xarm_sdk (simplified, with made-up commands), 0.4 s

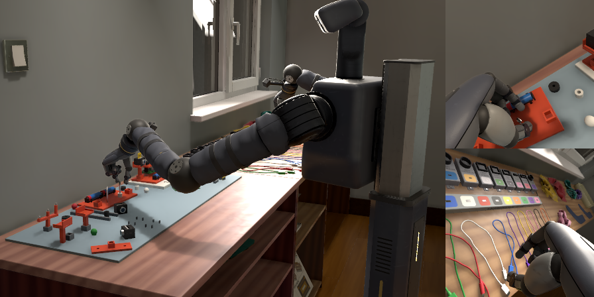R 572 -498 211, -4 -8 -100, 81 -59 1, 13, tips 15 27 124, 15 66 126, 7 44 74, -10 40 66, -22 39 60. L 744 205 72, 8 -20 -98, -98 -22 -4, 9, tips 16 -29 124, 16 -64 126, 7 -43 68, -10 -41 61, -21 -40 56. Base. Camera -587 1343 551, 61 -77 -21, -78 -62 2
right.set_servo_cartesian([572.1, -497.8, 211.4, 179.3, 5.1, 54.0])
right.set_gripper_position(111)
right.move_thumb(14.8, 27.4, 124.5)
right.move_index(15.1, 66.2, 125.8)
right.move_middle(6.6, 43.6, 73.9)
right.move_ring(-10.1, 40.2, 65.8)
right.move_little(-21.5, 38.7, 59.8)
left.set_servo_cartesian([743.6, 204.5, 72.1, -177.9, -12.0, -78.0])
left.set_gripper_position(84)
left.move_thumb(15.5, -29.4, 124.1)
left.move_index(15.6, -64.2, 125.7)
left.move_middle(6.8, -43.4, 68.1)
left.move_ring(-9.7, -41.0, 61.3)
left.move_little(-21.4, -39.7, 55.6)
base.move(0.0, 0.0, 0.0)

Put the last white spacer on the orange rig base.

right.set_servo_cartesian([572.6, -497.9, 210.9, 179.3, 5.1, 54.0])
right.set_gripper_position(106)
right.move_thumb(14.7, 27.2, 124.4)
right.move_index(15.1, 66.4, 125.8)
right.move_middle(6.5, 43.5, 73.8)
right.move_ring(-10.2, 40.3, 65.8)
right.move_little(-21.3, 38.6, 59.8)
left.set_servo_cartesian([770.8, 131.5, 60.5, -179.4, -17.8, -72.4])
left.set_gripper_position(88)
left.move_thumb(15.7, -30.0, 124.1)
left.move_index(15.5, -63.6, 125.7)
left.move_middle(6.5, -43.8, 71.6)
left.move_ring(-9.7, -40.9, 65.1)
left.move_little(-21.6, -39.9, 57.9)
